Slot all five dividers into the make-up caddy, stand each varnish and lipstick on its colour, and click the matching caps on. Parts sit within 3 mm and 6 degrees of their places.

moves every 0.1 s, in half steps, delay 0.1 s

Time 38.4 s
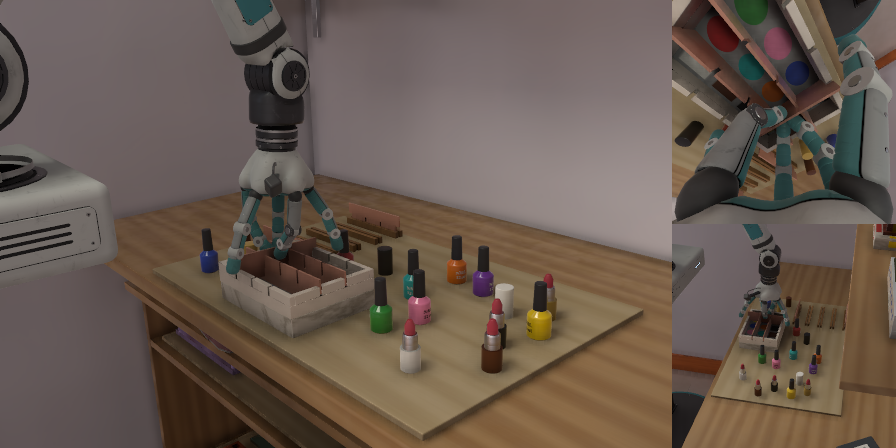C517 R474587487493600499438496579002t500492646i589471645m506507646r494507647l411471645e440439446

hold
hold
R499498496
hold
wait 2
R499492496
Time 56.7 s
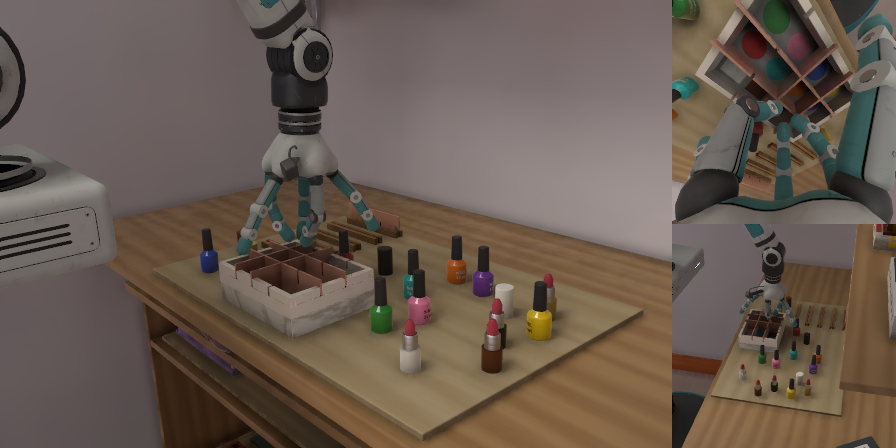C517 R483581485494600501449496586018t500484646i603467637m510513647r490513647l397466637e441438442

R528498567502538498500i505498495l495498495
R527498565502538500500l496499497
R527498565502536500500i502500499
R527498565502536498500l496499496
R527498565502538498500l497499497
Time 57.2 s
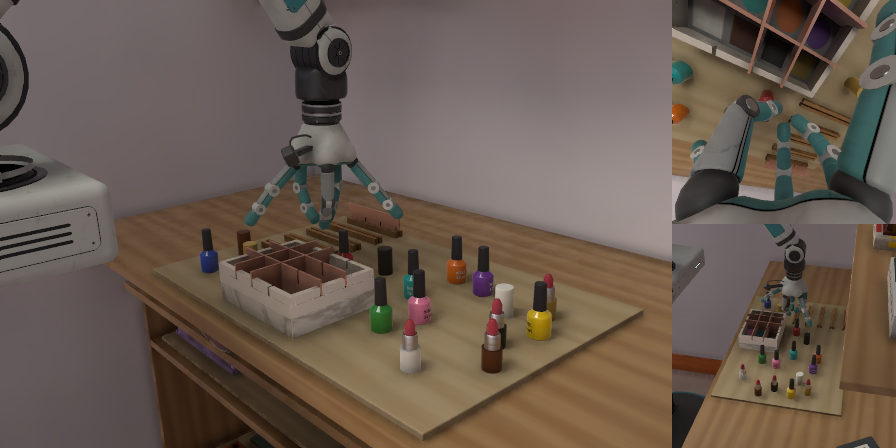C517 R492581506496600503486496599018t500483646i613463629m510514647r490514647l390464632e445444451

R527498565502538498500
R528498567502538498500
R528498567502538500500
R528498567502538500500
R527500565500538498500
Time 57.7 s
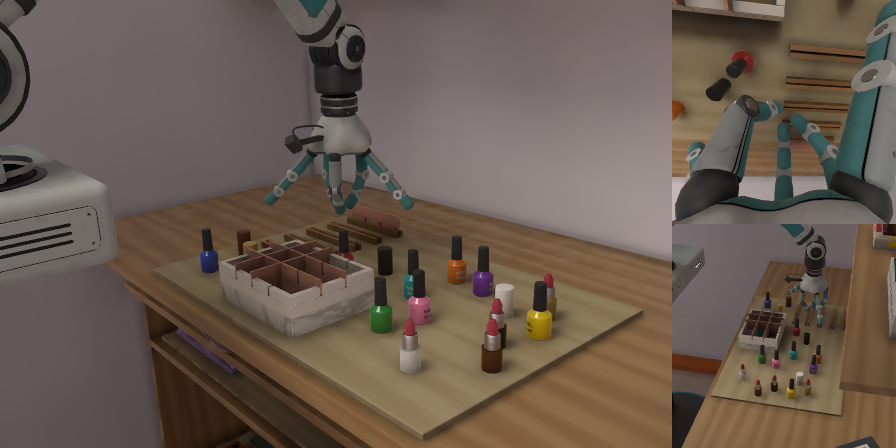C517 R499581526498600504523496597018t500483646i613464629m510514647r490514647l387463629e449453461

R527502565500536498500
R527502565502536498500
R527504565502538498500
R527506565500538498500
R527510565500538498500
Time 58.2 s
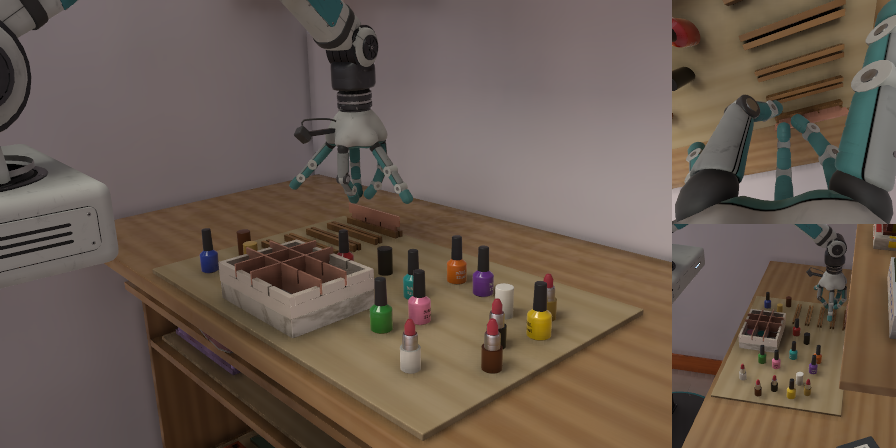C517 R507582544501600504556496583018t500483646i613464629m510514647r490514647l387463629e453465471

R527514563502536498500
R521524552502532498500
R515530538502528498500
R507518519502516500500
R503504504
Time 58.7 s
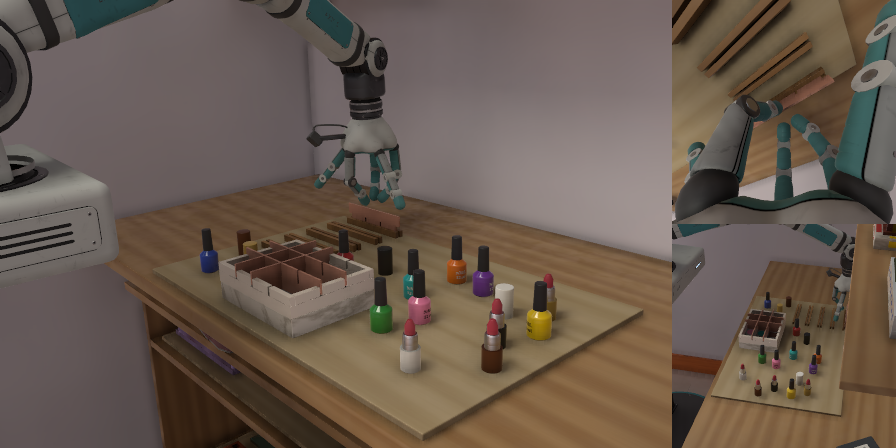C517 R513588559503600503577496563018t500483646i613464629m510514647r490514647l387463629e456485480

hold
hold
R497516496t500501500m498499500r501499500
R497534496t500505500m497496500r503496500
R499530496m497496500
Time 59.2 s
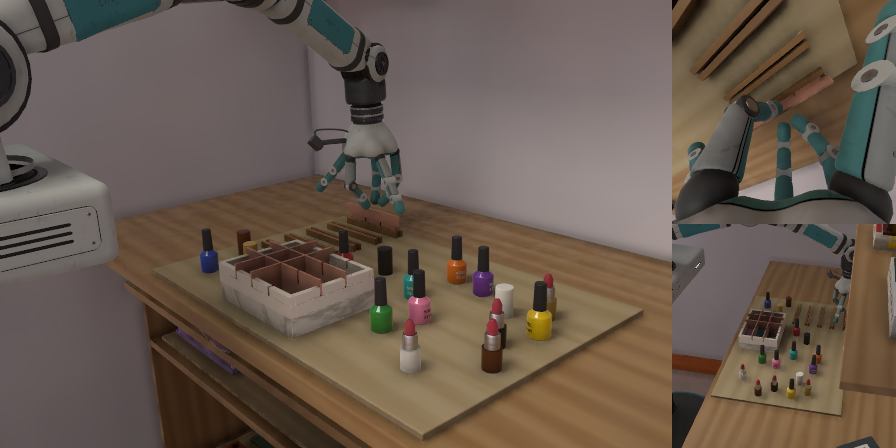C517 R513591559503600503578496562017t500484646i613464629m510513647r490513647l387463629e457487481

R502510498t500505500m497495500r503496500
R499500496t500505500m496495500r503496500
Rt500505500m496495499r503496499
Rt500505500m495494501r504495500
Rt500500499m496496501r505494502
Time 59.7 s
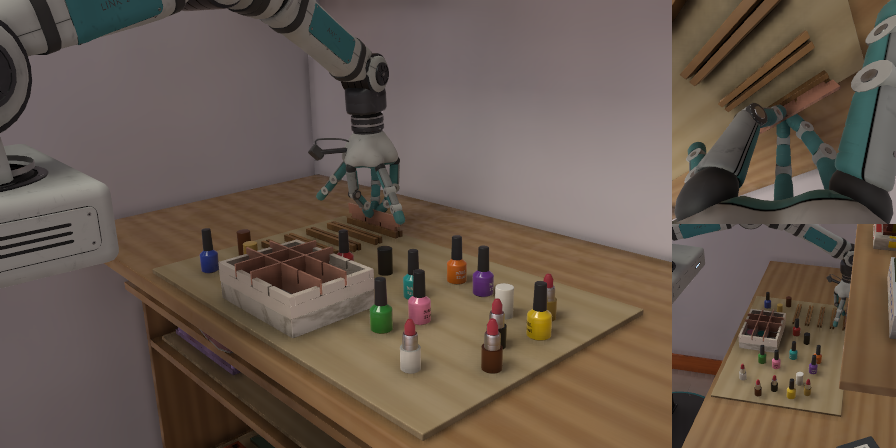C517 R513594559503600503578495562004t500491647i613464629m506508648r493508647l387463629e457489481

Rt500503498m497496497r503497498
Rt500506496i498500502m495494493r505495494l504501504
Rt500508496i494502505m494494493r505495492l506502505
R500494498i493502506l506502505
R499470496500502500500i494502505l506502505
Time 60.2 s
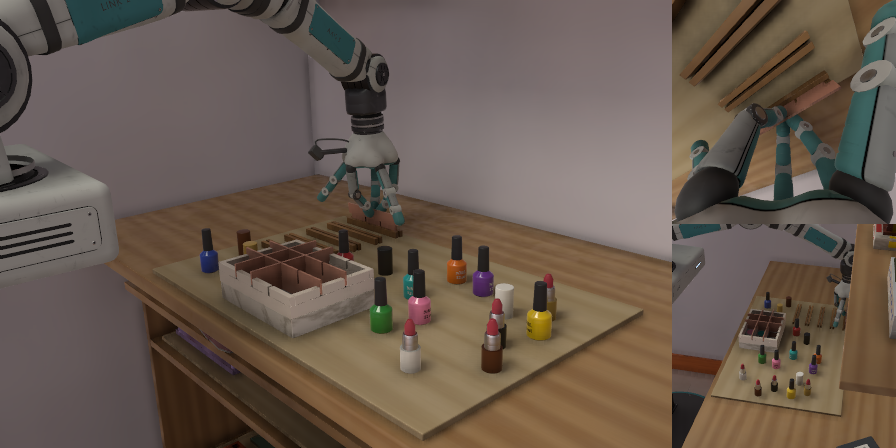C517 R513594559503600503578495562002t500492646i611464631m506507648r493507648l390464632e457489481

R497446492500506500500t500505497i494502505m495493495l506502505
R492432475500518500500i494502505l506502505
R488430455500532500500i494502504l506502504
R483440440500536500500l505502503
R478456430498536500500
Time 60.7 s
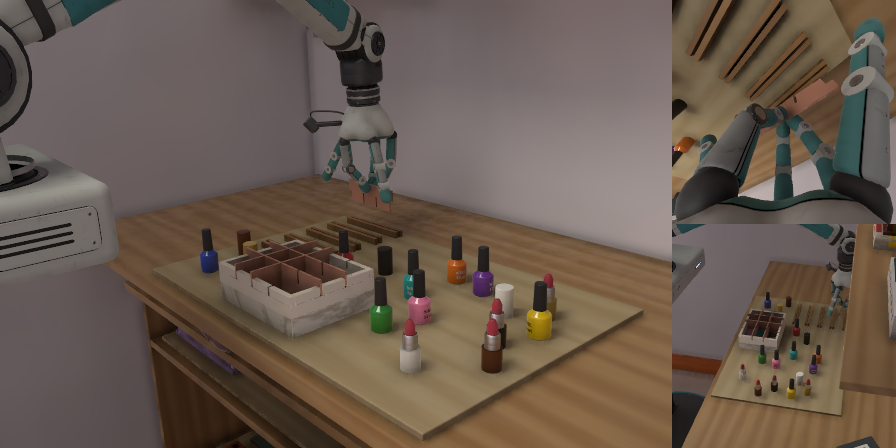C517 R511580553504600503588495548002t500493646i600468640m506507648r493508647l400467640e455476477

R477470424498538500500i496501503r506495495l505502503
R477478422500538500500i494502503l506502503
R476482418500538500500i496501502
R476486418498538502500i499500500r505494496l504501502
R476490418498538502500i498501501l504501502
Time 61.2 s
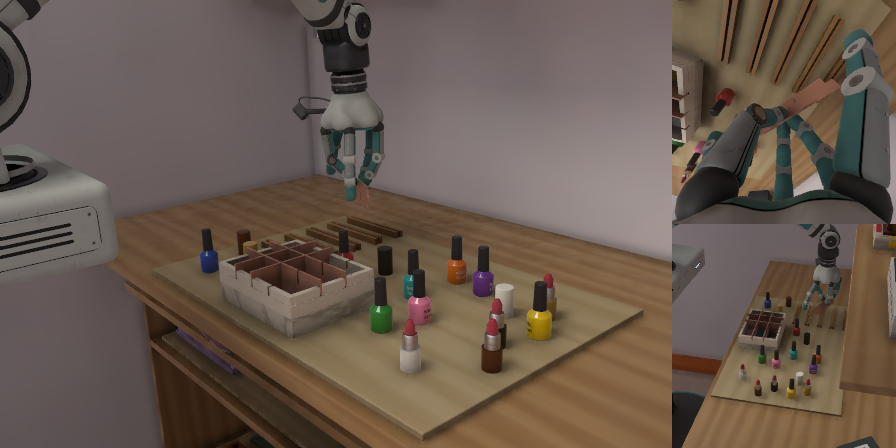C517 R505573532505600501599495513002t500493646i594470643m506507648r494508647l408470644e449456465

R476494418500538500500
R474494419500536500500
R476496418498536500500i497501501m495494496
R476498418498538500500
R477500420500538500500
